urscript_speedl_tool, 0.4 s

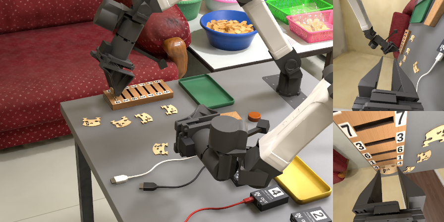R -120 753 1307, -44 87 -20, 42 0 -91, 44. L 96 659 1041, -39 -2 92, 0 100 2, 28. Camera 797, 1 53 85, 100 -2 0

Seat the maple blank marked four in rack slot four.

speedl(in_tool([0.004, 0.000, -0.001, 0.01, -0.10, 0.00]), a=5) # right
rq_move(121) # right
speedl(in_tool([0.000, 0.000, 0.000, 0.00, 0.00, 0.00]), a=5) # left
rq_move(159) # left
